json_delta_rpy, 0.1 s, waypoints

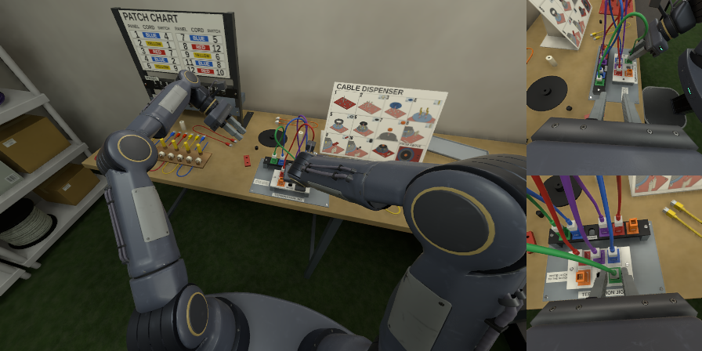R 530 -8 74, 58 -1 -81, -1 -100 0, 25. L 600 226 187, -1 -74 -68, -100 1 0, 28. Base. Camera 51 19 593, 66 15 -73, 22 -97 0

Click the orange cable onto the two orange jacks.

{"right": {"position": {"x": -10.9, "y": 2.7, "z": 10.0}, "rotation": {"roll": 0.4, "pitch": -0.5, "yaw": 0.0}}, "left": {"position": {"x": -21.7, "y": 5.3, "z": 0.0}, "rotation": {"roll": 3.5, "pitch": 0.7, "yaw": 4.8}, "grip": 0.18}, "base": {"forward": -0.1, "left": -0.6, "turn_left": 0.0}}
